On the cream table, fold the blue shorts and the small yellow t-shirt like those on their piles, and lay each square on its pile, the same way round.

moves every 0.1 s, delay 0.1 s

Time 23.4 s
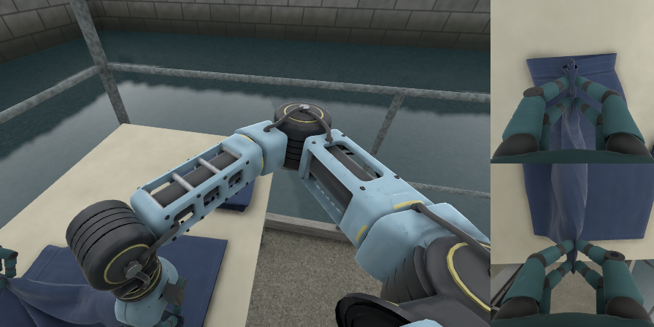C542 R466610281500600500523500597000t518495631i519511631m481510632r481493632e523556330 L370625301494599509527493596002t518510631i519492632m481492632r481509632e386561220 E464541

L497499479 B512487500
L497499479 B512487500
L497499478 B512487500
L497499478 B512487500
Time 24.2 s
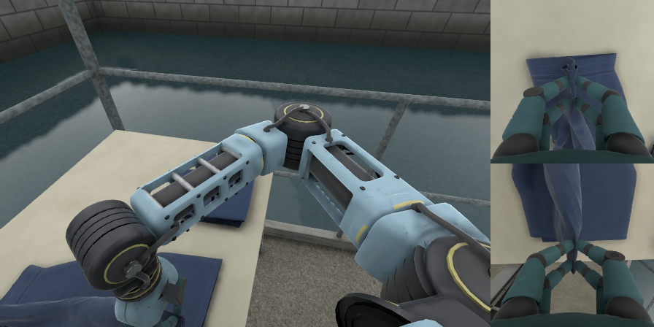C542 R466610281500600500523500597000t518495631i519511631m481510632r481493632e523556330 L367625287494599509527493596002t518510631i519492632m481492632r481509632e382561206 E464541

L498499480 B511488500
L498499481 B511489500
L498499481 B510489500
L498499483 B510490500
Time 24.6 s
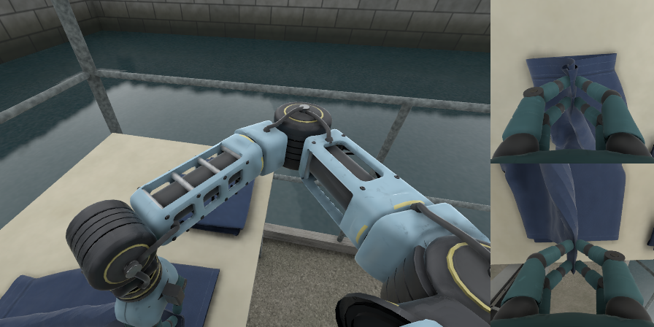C542 R466610281500600500523500597000t518495631i519511631m481510632r481493632e523556330 L366625280494599509527493596002t518510631i519492632m481492632r481509632e382560200 E464541

L498499484 B509490500
L498499486 B508491500
L498499487 B507492500
L499499488 B506494500
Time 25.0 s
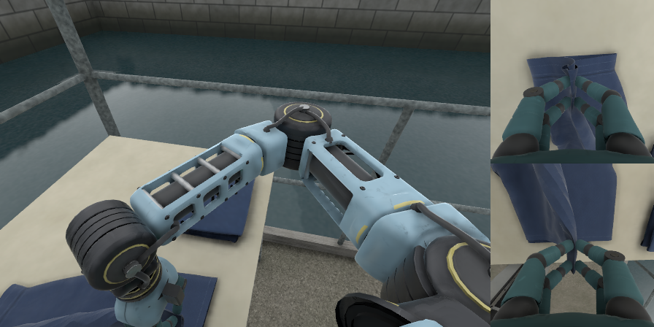C542 R466610281500600500523500597000t518495631i519511631m481510632r481493632e523556330 L365625275494599509527493596002t518510631i519492632m481492632r481509632e381560195 E464541

L499499489 B505495500
L499499491 B504495500
L500499493 B504496500
L500499495 B503497500
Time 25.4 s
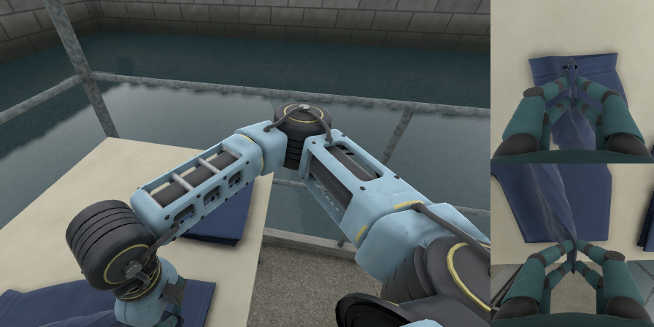C542 R466610281500600500523500597000t518495631i519511631m481510632r481493632e524556331 L364625272495599509527493596002t518510631i519492632m481492632r481509632e382560192 E464541

hold
L500499498
hold
hold
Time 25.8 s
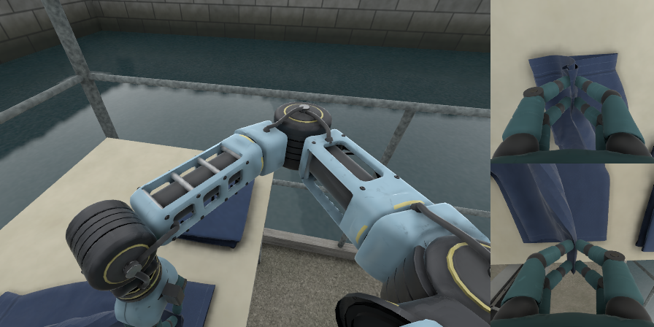C542 R466610281500600500523500597000t518495631i519511631m481510632r481493632e523556331 L364625271495599509527493596002t518510631i519492632m481492632r481509632e382560191 E464541

hold
hold
R502504503498499501500 L502501504497499501500
R503508506496499501500 L503503508494497501500
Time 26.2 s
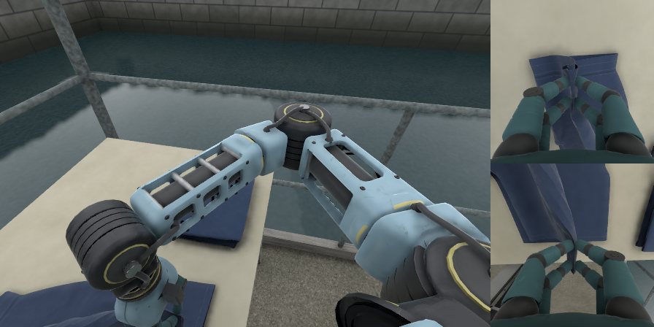C542 R466610281500600500523500597000t518495631i519511631m481510632r481493632e523556331 L364625271495599509527493596002t518510631i519492632m481492632r481509632e382560191 E464541

R505516511492497502500 L504507514490495502500
R506521516490497503500 L505509519487494502500
R507525518488496504500 L506512521485493503500
R507527519488496504500 L506513521485493503500
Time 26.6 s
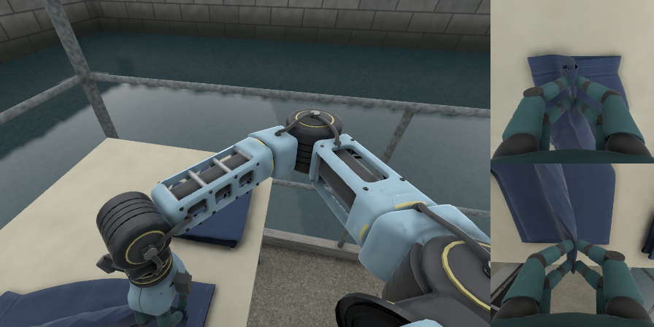C542 R467615285498600491520509598000t518495631i519511631m481510632r481493632e530560333 L365627275493600497521505598002t518509631i519492632m481492633r481509632e382561200 E464541

R507529518487496503500 L506514520484493504500
R506530517487496503500 L506514519485493504500
R506532516486496503500 L506516519486493504500
R506533516484496503500 L505517518487494504500
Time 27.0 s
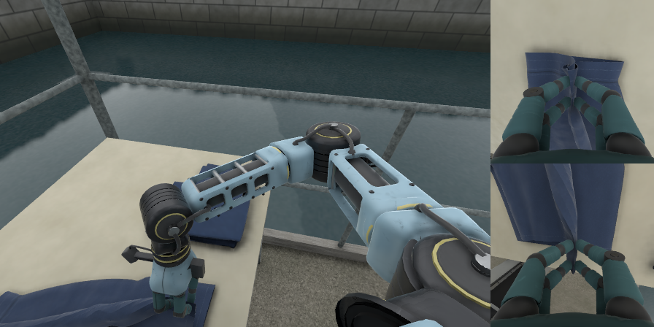C542 R468625290495597476515525596000t518495631i519511631m481510631r481493632e540566333 L366632281491597478513523596001t518509631i519492632m481492633r481509632e385563218 E464541

R506535516483496503500 L505519517488494505500
R506535516483497502500 L505519516488495505500
R505530513486498502500 L504517513490495505500
R504524510490498502500i500468480 L503513510492497504500
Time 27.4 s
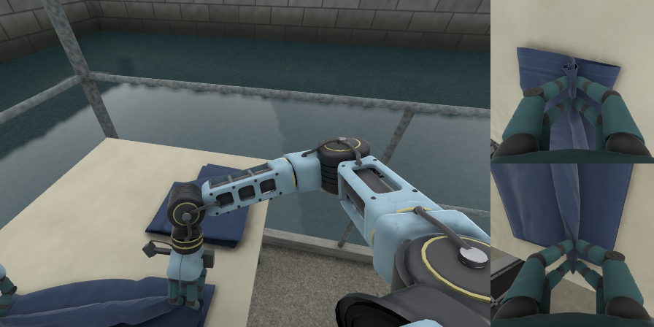C542 R470637295495590457510543590000t518495631i519511631m481510631r481493632e547574332 L367639287489592463505538593001t518509631i519492632m481492633r481509631e394567234 E464541

R503514505494499501500
L502502501
hold
hold
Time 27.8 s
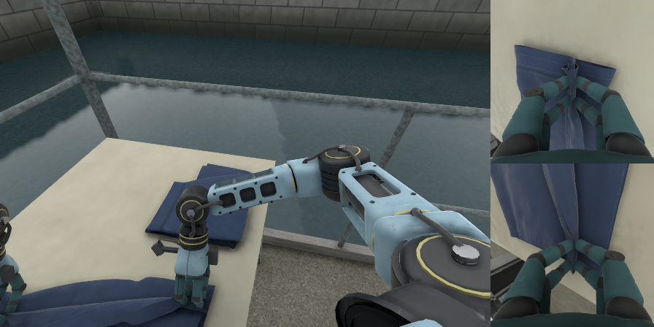C542 R471642297494587450508550586000t518495631i519511631m481509631r481493632e548577331 L367641289487590458502543590001t518509631i519492632m481492633r481509631e402570244 E464541

hold
R500500500
hold
L501499498500499500500
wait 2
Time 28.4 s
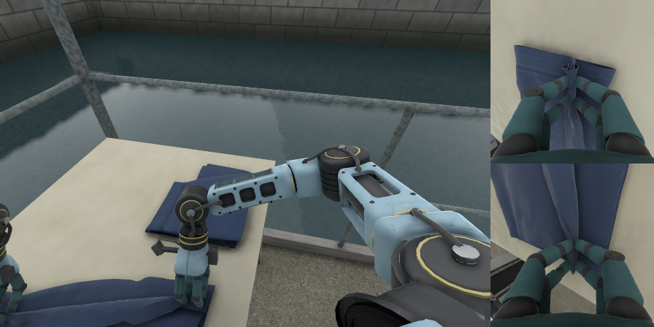C542 R470642297494587450508550586000t518495631i519511631m481509631r481493632e548577331 L367641289487590458502543590001t518509631i519492632m481492633r481509631e402570244 E464541

hold
hold
hold
R500499498
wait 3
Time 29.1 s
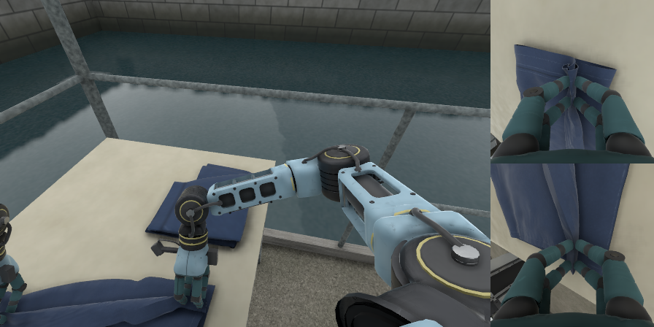C542 R470642297494587450509550586000t518495631i519511631m481509631r481493632e548577331 L367641289487590458501543590001t518509631i519492632m481492633r481509631e402570244 E464541

Rt500521487m500468479r500533477 Lt500478488m500534476r500468479
R501499500501499500500t500512492i500477487m500477486r500523485 L501499499501500500500t500486492i500524485m500524484r500477486
Rt500495498i500497496m500497496r500501495 Lt500502498i500502496m500502495r500498496
R501499501t500482500i500511500m500513500r500486499 L501498500501500499500t500514500i500486499m500486498r500513500
R501499500501500500500t500481501i500515501m500516501r500483500 L502498499501500499500t500515500i500483499m500484499r500516500
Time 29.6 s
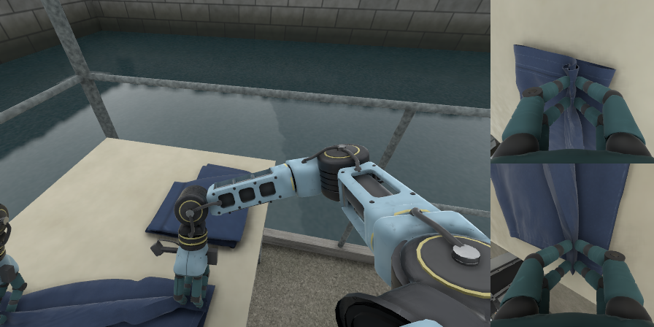C542 R470641297495587451508549587002t518492630i519510630m481509630r481491631e548577331 L367641289488590458501542591004t518511630i519491631m481491631r481509630e402570244 E464541

R501499501t500483501i500516502m500518501r500482500 L502498500t500515501i500482500m500482500r500518501
R501498500502500500500t500493500i500508501m500509500r500491500 L502499499502500500500t500506500i500491500m500491500r500509500
Rt500499500m500503500r500497500 L501499499t500501500i500498500m500497500r500503500
R500498500m500499500r500501500 L501499499m500502500r500498500
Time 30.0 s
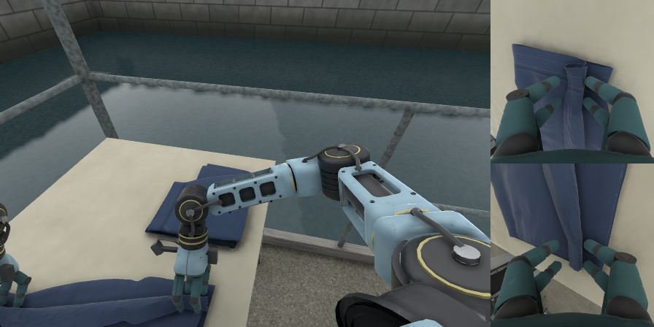C542 R471641298495588452508548587034t518474631i519525631m481525631r481475631e548577331 L368641290488591460502541591035t518526631i519474630m481475631r481526631e402570243 E464541

R500499500501500500500 L501498500501500500500t500494499i500509498m500510498r500490498
Lt500489497i500516496m500517495r500483495
R501499500 Lt500488497i500519495m500519494r500481494
L501499498t500492498i500511497m500511497r500489497
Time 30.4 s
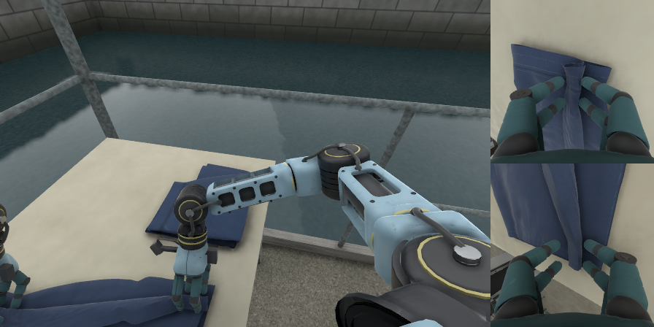C542 R470641298495588453508547588033t518476631i519524631m481524631r481476631e548576331 L368641290488591460502540592018t518518629i519484629m481485628r481515629e401570243 E464541

Lt500498500i500503500m500502500r500497500
Lt500500501i500497502m500498502r500502502
Lt500502502i500495503m500496503r500503503
Lt500502502i500495503m500496503r500504503
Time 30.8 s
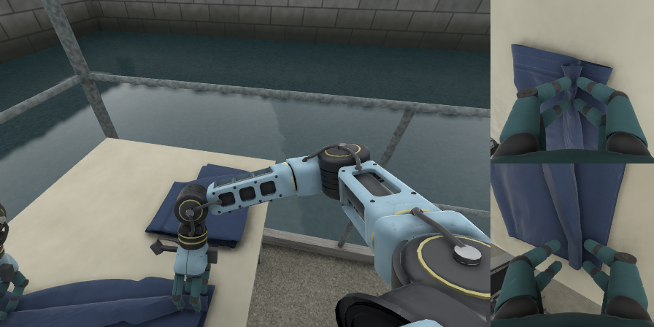C542 R471641298495588453508547588033t518476631i519524631m481524631r481476631e548576331 L368641290488591461502540592008t518514629i519490628m481490628r481510628e401570243 E464541

hold
Li500497501m500498501
hold
R500500499502500500500 L501500498501500499500m500499501r500501501
R500501499504500500500 L501501498504500499500i500499501m500499501
R500503499508500499500 L501502497507500498500m500499501
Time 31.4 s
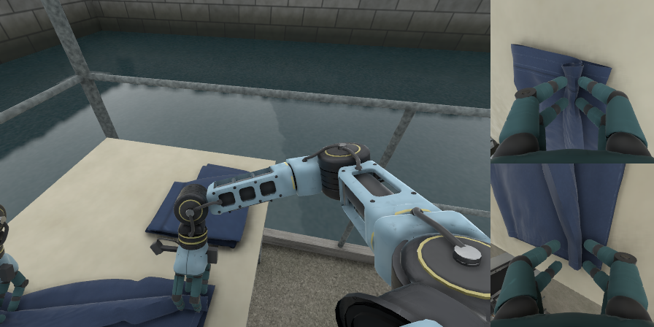C542 R471641298495588453508547588033t518476631i519524631m481524631r481476631e548576331 L368641290488591461502540592014t518516630i519485630m481487630r481513630e401570242 E464541

R500504498512500499500 L500503496510501497500m500499500r500501500
R500504497515500498500 L500503496512501496500
R500504497516500498500 L500503496514501496500
R501503498517500498500 L500502497514500496500
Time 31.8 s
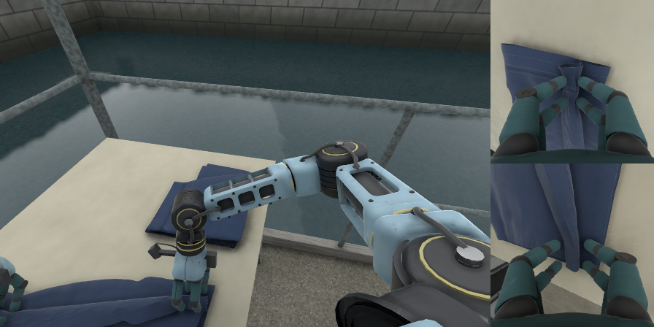C542 R470642298496593464508536593033t518476631i519524631m481524631r481476631e547575331 L368642290491595470504531595015t518516630i519484631m481485631r481514631e395569235 E464541

R501503498517500498500 L500502497514500495500
R501502498517500498500 L501501497514500495500
R500502498517500498500 L501501497514501495500
R500501499517500498500 L500500498514501496500
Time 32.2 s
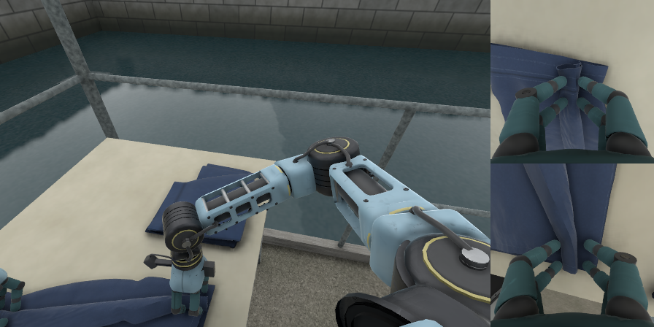C542 R471644298498598483509517598033t518476631i519524631m481524631r481476631e542574332 L368643290496599486505515599015t518516630i519485631m481485631r481515631e389569226 E464541

R501500500516500498500 L501500500514500496500
R502499505515500498500 L502500505513500496500
R504498512514500498500 L504499512513500497500
R506498519513500498500 L505498517512500497500
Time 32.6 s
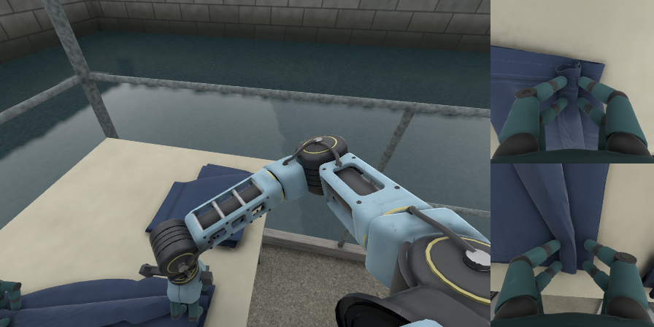C542 R471644299500600502509498600033t518476631i519524631m481524631r481476631e537573332 L368644290500600502506498600015t518516630i519484631m481485631r481515631e386570217 E464541

R507498522511500498500 L506498520512500498500
R507498523510500498500e499490502 L506498521510500498500t500504500i500495500m500495500r500505500
R506498521508500498500e500491502 L506499521508500498500t500508500i500490500m500491500r500509500
R506498521506500498500 L506498521506500499500t500508501i500489500
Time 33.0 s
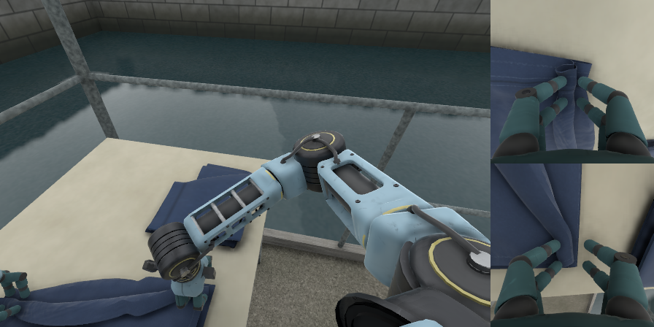C542 R472643306503599515509485598033t518475631i519524631m481524631r481476631e536571332 L369643297503599515506485599017t518516630i519484631m481485631r481515631e386571216 E464541

R506499521505500499500 L506499521505500499500i500491499r500506500
R506499520504500499500t500501500 L506499519505500499500i500494499
R505499516 L505500516i500497500
R503499511502500499500 L504500511503500500500
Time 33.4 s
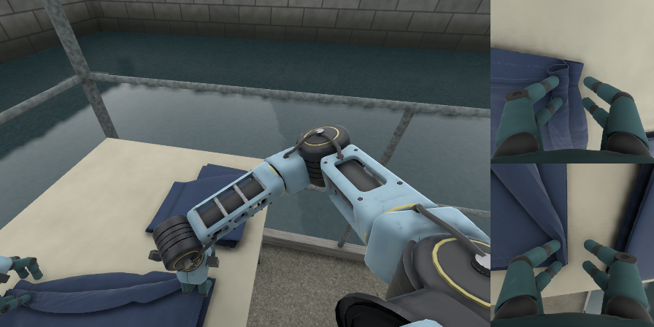C542 R474643314504597522509478597032t518476631i519524631m481524631r481476631e538568333 L371643305505598522505478597036t518524631i519472630m481476631r481524631e388572221 E464541

Li500501501
R501500502501500500500 Li500502501m500500501
L501500500i500503501
Li500503501
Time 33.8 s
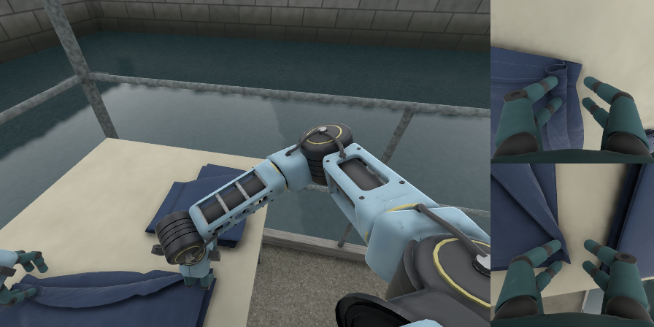C542 R474643316505597523509476597032t518476631i519524631m481524631r481476631e539568333 L371643307504597523505477597036t518524631i519472631m481476631r481524631e388572222 E464541

Li500503501
Li500503500
Li500503500
Rt500499501 L501500499t500504500i500499500m500496500r500505500
L501494499501500500500t500509500i500492500m500491500r500509500
L501487498503500500500i500490500
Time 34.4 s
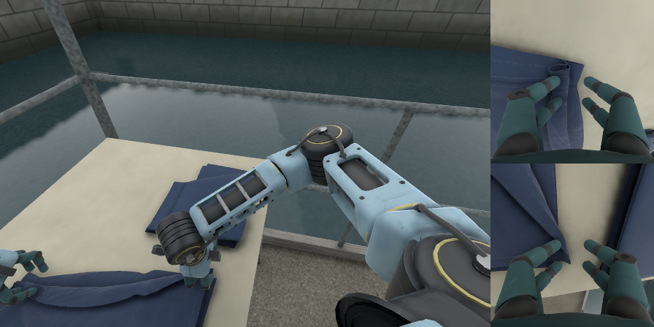C542 R475643316505597523509476597032t518476631i519524631m481524631r481476631e539568333 L372643307504597523505476597034t518525631i519475631m481476632r481524631e388572222 E464541

L502479497505500500500i500490500
L503474496506500501500
L506478493507500501500i500499500
Rt500500499 L510486490508500501500
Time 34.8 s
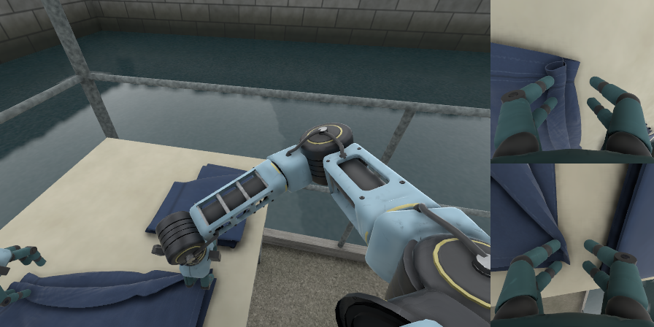C542 R475643316505597523509476597033t518475632i519524631m481524631r481476631e539568333 L372637307504596528505472596051t518533631i519465631m481468632r481532631e386570217 E464541

L517493486508500500500i500502500
L524496482508500500500
L530497479508500500500
Rt501500500 L534498478508500500500
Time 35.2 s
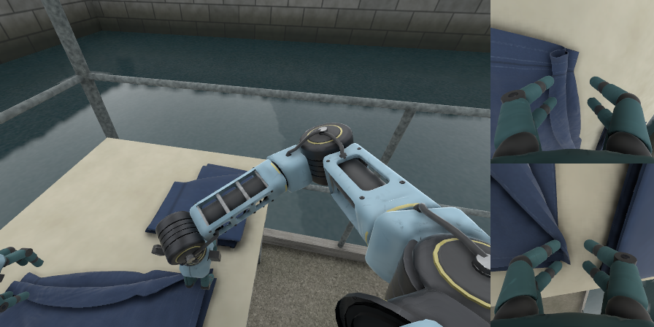C542 R475643316505597523509476597033t518476631i519524631m481524631r481476631e539568333 L377633303503593537505463593051t518533631i519466631m481467632r481532631e384569207 E464541

L533499480508500499500
L530501484507500499500
Rt500501500 L526509488506500499500
L522516493505500499500
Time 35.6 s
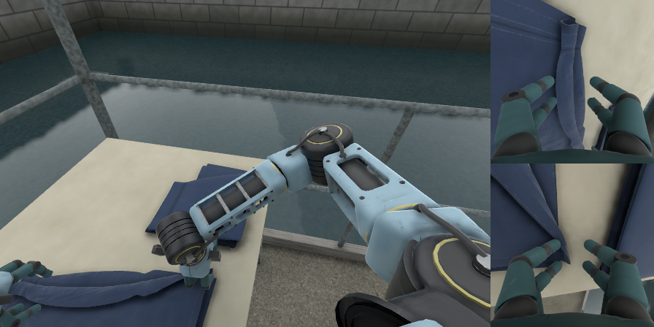C542 R475643316505597523509476597032t519476631i519524631m481524631r481476631e539568333 L387633297502589545505455589050t518533631i519466631m481467632r481532631e383569197 E464541

L518521496
Rt499500501 L513519499502500500500e501505503
L508513500
hold
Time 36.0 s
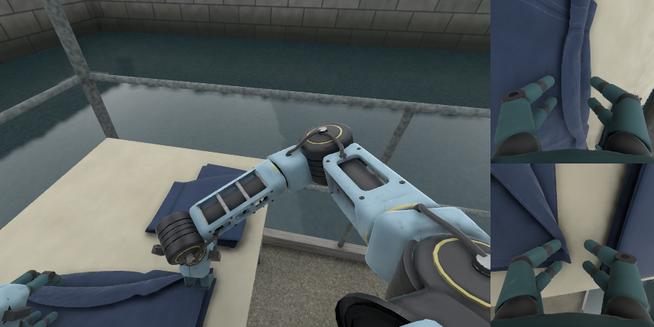C542 R475643316505597523509476597032t519477631i519524631m481524631r481476631e539568333 L393639295503587549505451587050t518533631i519467631m481467632r481532631e383571194 E464541

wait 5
Rt500499499 L501499500
hold
hold
hold
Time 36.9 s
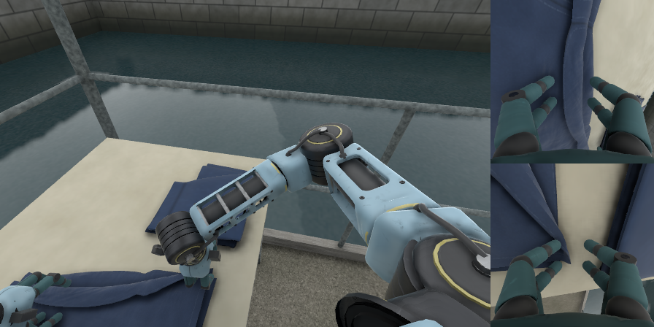C542 R475643316505597523509476597033t518476631i519524631m481524631r481476631e539568333 L394640295503587549505450587050t518533631i519467631m481467632r481532631e383571195 E464541

hold
L501500503
Rt500502500i500496499m500496499r500504499 L502500506
Rt500505499i500491498m500491498r500509498 L503500511
Rt500506498i500489497m500489497r500511497 L503500514
Rt500499501i500502501m500503501r500497501 L503500516
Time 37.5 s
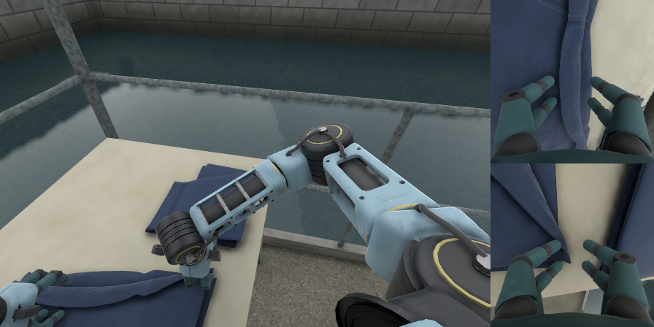C542 R475643316505597523509476597028t518477630i519522630m481521630r481479630e539568333 L394641297503587549505450587050t518533631i519467631m481467632r481532631e383572197 E464541

L502499517
L503498517
Rm500504501r500496501 L502496516499500500500
Ri500502500 L502493516
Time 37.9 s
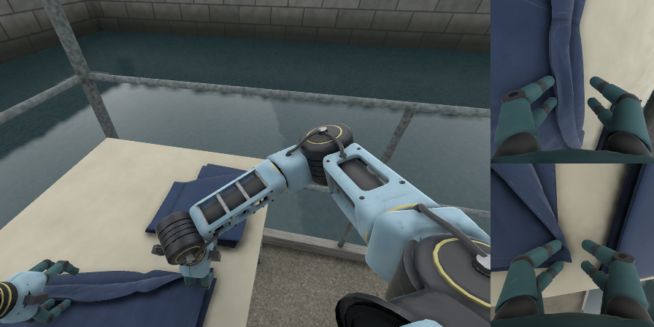C542 R475643316505597523509476597029t518477631i519522631m481523631r481477631e539568333 L395641303503587549505451587050t518533631i519467631m481467632r481532631e384573202 E464541

L502491516498500500500
L501491516498500501500
L502493516497500501500
L502496517496500501500
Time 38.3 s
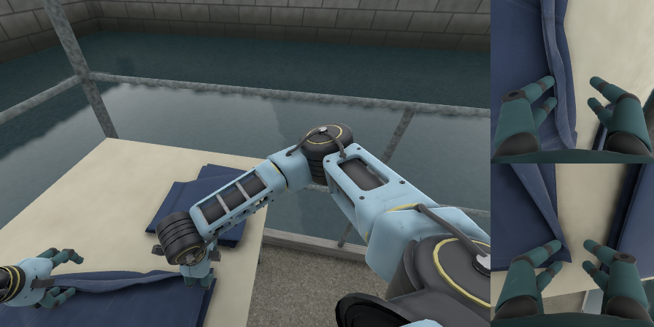C542 R475643316505597523509476597031t518477631i519524631m481524631r481476631e539568333 L395638308503588547505452588050t518533631i519467631m481467632r481532631e384573208 E464541

L502497517494500500500
L502498518493500500500
L503499518493500501500
L503500518493500501500
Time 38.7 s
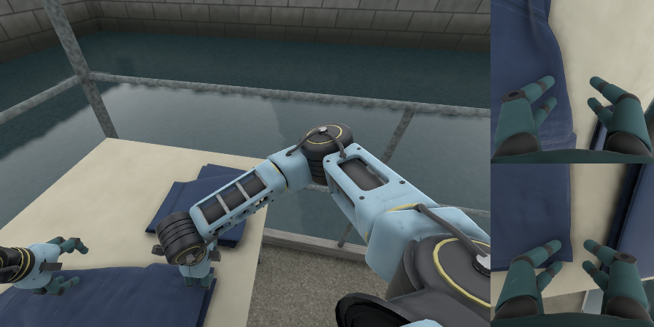C542 R475643316505597523509476597031t518477631i519524631m481524631r481476631e539568333 L395637314503591542505458591050t518533631i519467631m481467632r481532631e386573216 E464541

L503500517493500501500
L502502517493500501500
L502503516493500501500
L502503514494500501500
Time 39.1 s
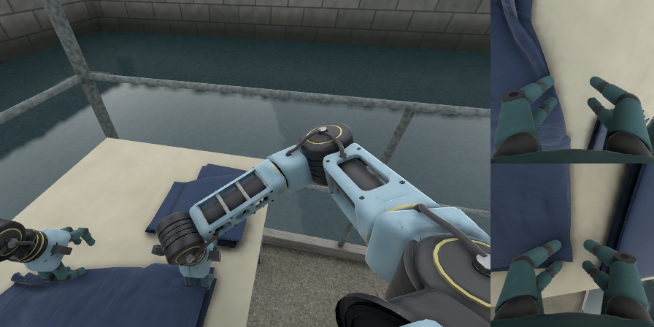C542 R475643316505597523509476597031t518476631i519524631m481524631r481476631e539568333 L396638320502594534506466594050t518533631i519467631m481467632r481532631e390572226 E464541

L502502510495500501500
L502501506
hold
hold
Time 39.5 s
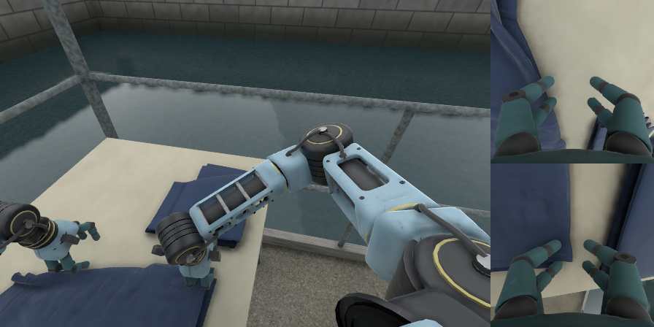C542 R475643316505597523509476597031t518476631i519524631m481524631r481476631e539568333 L396639324502596528506472596050t518533631i519467631m481467632r481532631e394572233 E464541

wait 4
L500500498
hold
hold
hold
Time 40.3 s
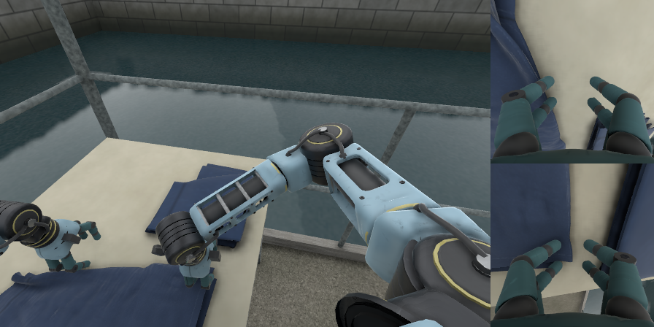C542 R475643316505597523509476597031t518476631i519524631m481524631r481476631e539568333 L396639324501596528506472596050t518533631i519467631m481467632r481532631e394572234 E464541

R501496500 L496493497
R501493500499500500500 L491485495502501499500
R500487501497500501500 L483476491503501499500
R500483501496500501500 L477472487505502499500
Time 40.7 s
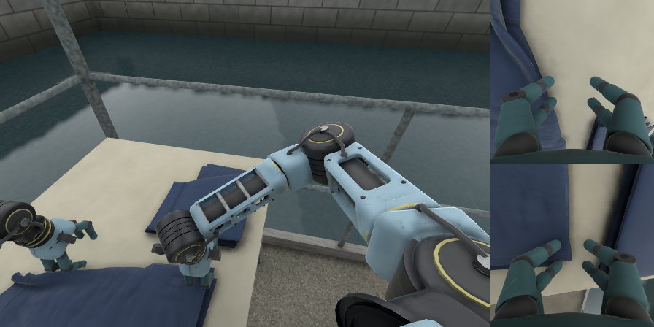C542 R475642316505597523509477597031t518476631i519524631m481524631r481476631e539567333 L394637323502596528506471596050t518533631i519467631m481467632r481532631e394572232 E464541

R499479501495500501500 L473475484505502500500
R498477500495500501500 L471482481505503499500
R496476499495500501500 L469491477504504499500
R493474499495500501500 L465497472504504499500
